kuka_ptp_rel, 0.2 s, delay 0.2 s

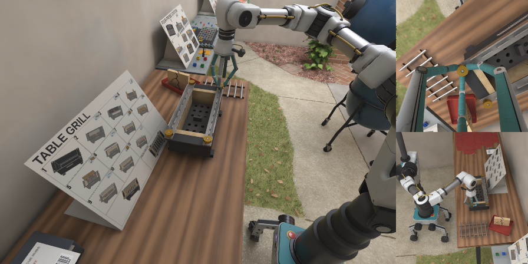R joints 112 56 -97 100 101 -96 11, 601 -329 993, -1 0 -100, 84 55 -1, 20, tips 0 -16 198, 15 8 199, -14 8 198. Torso joints 292. Base. Camera 447 443 1462, 22 -68 -70, -94 -34 3

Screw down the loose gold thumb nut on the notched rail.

PTP_REL {A1 1.19, A2 -0.07, A3 -1.52, A4 -0.19, A5 0.74, A6 0.73, A7 23.14}
GRIP(20.8)
